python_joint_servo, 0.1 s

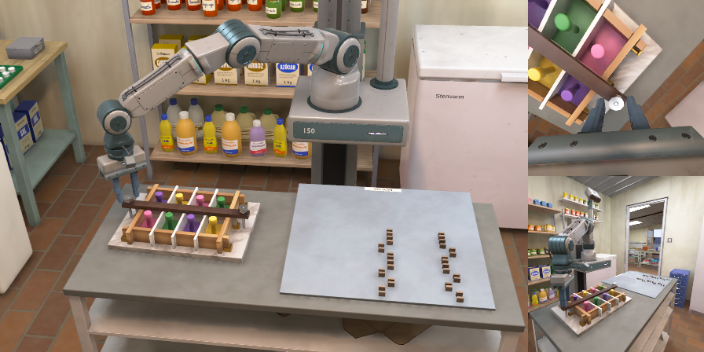R joints 39 66 -19 51 19 65 -96, 533 -504 90, 0 0 -100, 66 -75 0, 34. Torso joints 423. Base. Camera 1835 69 1009, -83 -14 -54, -14 99 -3
arm.servo_j([0.680, 1.157, -0.335, 0.891, 0.337, 1.139, -1.682])
arm.gripper.move(0.034)
torso.move(0.423)
base.move(0.000, 0.000, 0.000)

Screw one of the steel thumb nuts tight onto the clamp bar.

arm.servo_j([0.722, 1.148, -0.232, 0.893, 0.233, 1.123, -2.133])
